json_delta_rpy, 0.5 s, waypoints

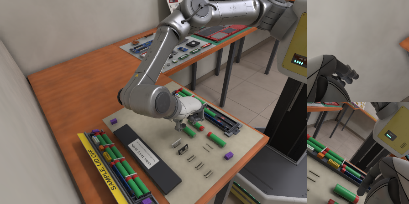R 614 -154 57, -14 0 -99, -99 7 14, 14, tips 16 29 122, 18 72 123, 7 47 80, -11 44 71. L 624 299 307, 0 0 -100, -100 0 0, 104, tips 9 10 133, 25 -112 135, 6 -113 135, -11 -113 131. Base. Camera 930 140 530, -41 -64 -65, -79 61 -10

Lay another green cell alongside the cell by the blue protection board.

{"right": {"position": {"x": -6.9, "y": -5.1, "z": -45.8}, "rotation": {"roll": -0.1, "pitch": -0.3, "yaw": 0.5}, "thumb": {"thumb_x": 0.4, "thumb_y": -0.3, "thumb_z": 0.0}, "middle": {"middle_x": 0.0, "middle_y": 0.1, "middle_z": -0.6}, "ring": {"ring_x": 0.0, "ring_y": 0.1, "ring_z": -0.4}}, "left": {"position": {"x": 0.3, "y": 0.1, "z": -0.3}}, "base": {"forward": 0.1, "left": 0.0, "turn_left": 0.0}}
